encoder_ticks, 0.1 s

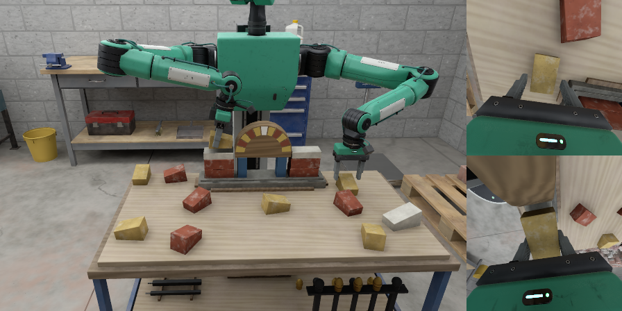R joints 103 38 -106 132 93 -91 2, 402 -169 190, 0 -24 -97, 100 -1 0, 52. L joints 77 63 -95 122 -104 79 60, 463 293 73, -1 0 -100, 0 -100 0, 70. Torso joints 645. Base. Camera 1513 -155 661, -90 4 -43, 4 100 0
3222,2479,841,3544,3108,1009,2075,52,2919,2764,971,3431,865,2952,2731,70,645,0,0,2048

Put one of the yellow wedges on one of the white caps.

3210,2475,838,3543,3095,1019,2079,42,2900,2756,954,3418,835,2928,2735,70,645,0,0,2048
